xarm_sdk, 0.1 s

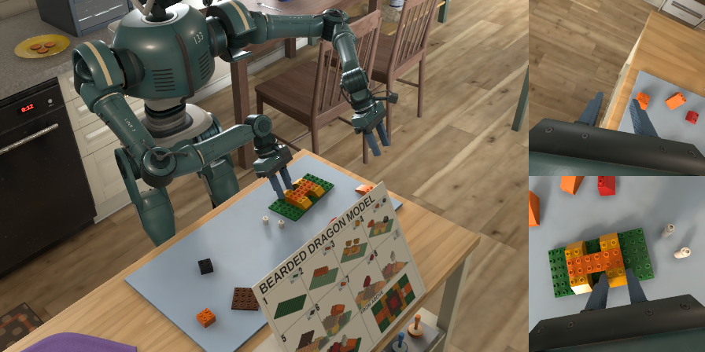R 416 122 37, 41 11 -90, 26 -97 0, 30. L 517 392 124, 43 14 -89, 33 -94 1, 47. Base. Camera 1428 -639 1088, -65 44 -62, 59 81 -4
right.set_servo_cartesian([415.8, 121.7, 37.0, 179.8, -25.3, 15.0])
right.set_gripper_position(234)
left.set_servo_cartesian([517.2, 391.6, 124.0, 179.3, -26.9, 19.7])
left.set_gripper_position(366)
base.move(0.0, 0.0, 0.0)

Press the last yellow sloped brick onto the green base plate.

right.set_servo_cartesian([415.9, 121.9, 35.9, 179.9, -24.8, 15.0])
right.set_gripper_position(350)
left.set_servo_cartesian([517.5, 391.8, 123.6, 179.3, -26.9, 19.7])
